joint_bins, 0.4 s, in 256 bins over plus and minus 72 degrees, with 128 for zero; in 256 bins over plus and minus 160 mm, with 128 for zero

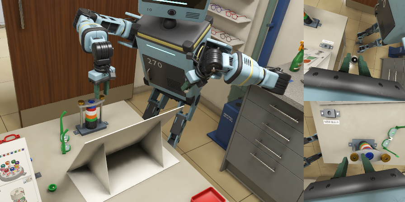R joints 135 16 -104 81 -69 85 158, 539 -56 175, -1 0 -100, 99 -11 -1, 40. L joints 138 76 -90 127 135 -86 126, 322 242 242, -19 -49 -85, -94 34 1, 23. Torso joints 420. Base. Camera 1400 677 888, -74 -41 -54, -55 83 12

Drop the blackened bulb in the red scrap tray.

132 142 141 144 128 141 58 139 125 136 129 110 118 124 131 32 128 128 128 128
